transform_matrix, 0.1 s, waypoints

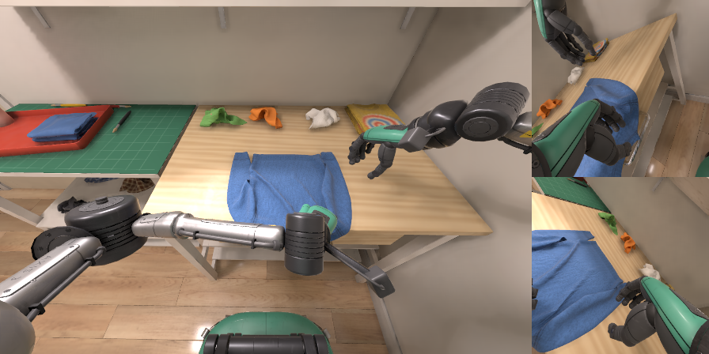R 478 -242 136, 0 0 -100, 91 42 0, 41, tips 15 19 124, 21 75 126, 4 75 126, -13 76 121, -27 77 109. L 335 -120 29, 0 0 -100, -82 57 0, 27, tips 15 -26 125, 21 -68 125, 4 -68 125, -13 -68 122, -28 -70 109. Base. Head 0 38. Camera 168 0 453, 66 0 -75, 0 -100 0
right matrix: -0.424 0.906 0.003 0.478 0.906 0.424 -0.003 -0.242 -0.004 0.002 -1.000 0.136; gripper: 0.041; thumb: 0.015 0.019 0.124; index: 0.021 0.075 0.126; middle: 0.004 0.075 0.126; ring: -0.013 0.076 0.121; little: -0.027 0.077 0.109
left matrix: -0.567 -0.824 0.004 0.335 -0.824 0.567 0.005 -0.120 -0.006 0.000 -1.000 0.029; gripper: 0.027; thumb: 0.015 -0.026 0.125; index: 0.021 -0.068 0.125; middle: 0.004 -0.068 0.125; ring: -0.013 -0.068 0.122; little: -0.028 -0.070 0.109
base: 0.000 0.000 0.000
head: 0.001 0.662

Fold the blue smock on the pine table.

right matrix: -0.424 0.906 0.003 0.478 0.906 0.424 -0.003 -0.243 -0.004 0.002 -1.000 0.136; index: 0.021 0.074 0.126
left matrix: -0.567 -0.824 0.004 0.335 -0.824 0.567 0.005 -0.121 -0.006 -0.001 -1.000 0.049; gripper: 0.030; thumb: 0.015 -0.025 0.125; index: 0.021 -0.069 0.125; middle: 0.004 -0.069 0.125; ring: -0.013 -0.069 0.122; little: -0.028 -0.073 0.109
